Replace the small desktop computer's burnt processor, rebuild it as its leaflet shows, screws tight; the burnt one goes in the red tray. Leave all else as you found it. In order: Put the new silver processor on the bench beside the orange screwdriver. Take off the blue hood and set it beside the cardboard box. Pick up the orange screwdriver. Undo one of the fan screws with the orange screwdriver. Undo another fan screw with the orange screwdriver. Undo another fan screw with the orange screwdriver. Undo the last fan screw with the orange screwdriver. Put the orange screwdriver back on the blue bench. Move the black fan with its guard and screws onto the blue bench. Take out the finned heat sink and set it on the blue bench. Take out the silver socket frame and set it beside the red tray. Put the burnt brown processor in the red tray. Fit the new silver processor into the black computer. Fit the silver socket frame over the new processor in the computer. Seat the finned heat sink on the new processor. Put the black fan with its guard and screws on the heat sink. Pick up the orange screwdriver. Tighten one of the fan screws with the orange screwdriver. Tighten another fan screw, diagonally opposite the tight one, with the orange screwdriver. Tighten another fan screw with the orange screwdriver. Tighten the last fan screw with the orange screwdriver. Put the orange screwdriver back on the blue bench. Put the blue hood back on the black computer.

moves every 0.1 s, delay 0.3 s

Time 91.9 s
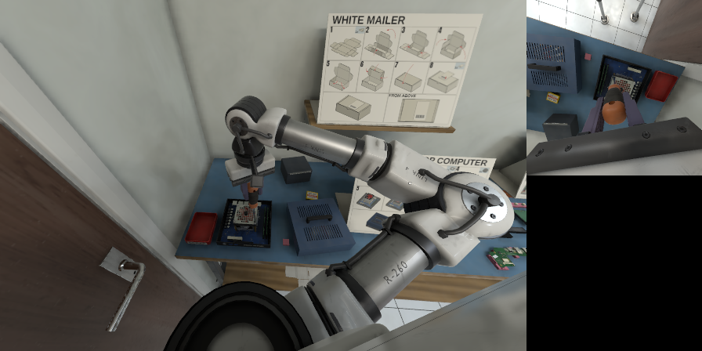C545 R493600327500600500415500448031e572557287 E484545

hold
R500498501
R500495500500505500500
R499494500500525500500
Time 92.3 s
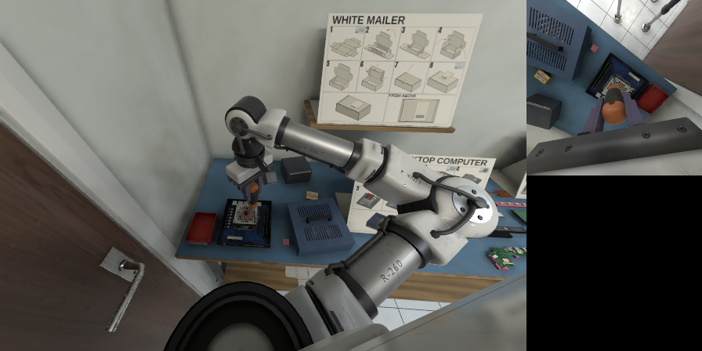C545 R493600327500600500429500430031e572561289 E484545

R499497499501546500500e498474489
R499499500501558500500
R499500500500560500500
R498499501500560501500e496480492
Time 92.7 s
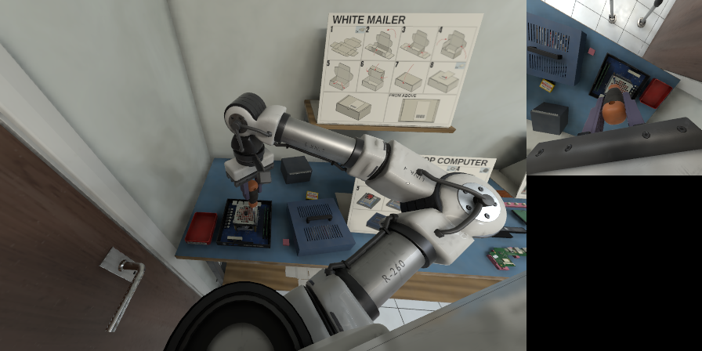C545 R492599327500600500414500448031e571558288 E484545

R498500501501560500500e498491497
R499500501501560500500e499498500
R499500501501559500500e500501501
R499499501501559501500e500500500
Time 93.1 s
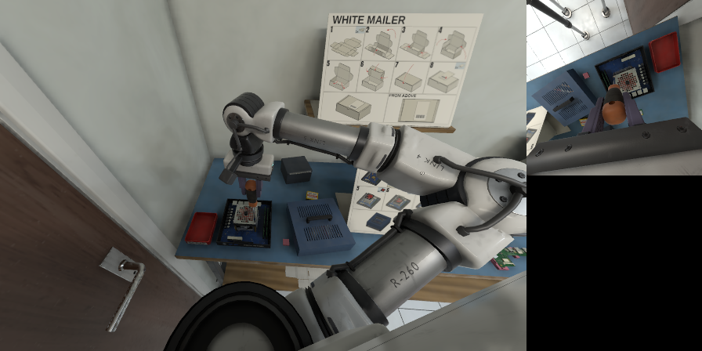C545 R492599327500600500405500531031e570547283 E484545

R499499502501560500500e500501502
R500500502500560500500e500499501
R501500501500560500500e500498499
R501500501501560500500e501502500
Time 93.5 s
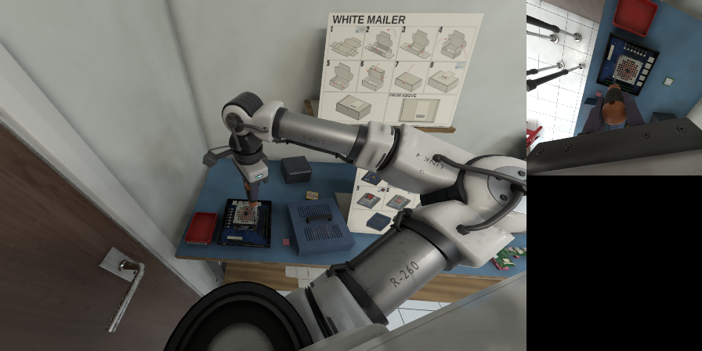C545 R492599327500600500462500592031e570547283 E484545

R501500501501560500500e500500499
R501500501501560500500e500499499
R502499501501560500500e501503500
R502500500501560500500e501499498
